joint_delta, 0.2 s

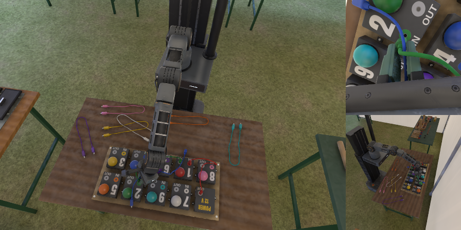R joints -6 79 39 158 -52 -116, 733 12 97, 25 -27 -93, -73 -69 1, 13. Torso joints 563. Base. Camera 952 184 1058, -52 -12 -84, -27 96 3

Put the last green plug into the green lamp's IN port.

R501504497501505503487 B500500500
